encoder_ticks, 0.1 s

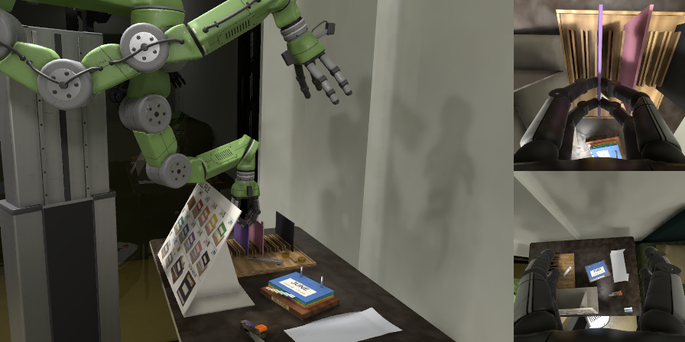R joints -56 57 48 17 151 107 -127, 464 405 563, 23 50 -83, 87 -48 -5, 126, tips 18 -74 147, 18 74 147, -18 74 147, -18 -74 147. L joints 90 -17 29 90 135 127 -72, 82 529 119, 0 0 -100, 45 89 0, 0, tips 18 6 146, 18 -7 146, -18 -7 146, -18 6 146. Torso joints 815. Base. Camera 1063 -484 578, -66 72 -20, 73 68 2
1416,2697,2590,2237,3771,3263,601,126,18,-74,147,18,74,147,-18,74,147,-18,-74,147,3070,1858,2376,3071,3579,3498,1231,0,18,6,146,18,-7,146,-18,-7,146,-18,6,146,815,0,0,2048

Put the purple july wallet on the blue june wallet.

1416,2697,2590,2237,3771,3263,601,126,18,-74,147,18,74,147,-18,74,147,-18,-74,147,3037,1830,2407,3099,3545,3551,1230,0,18,-18,131,18,27,122,-18,28,122,-18,-28,122,815,0,0,2048
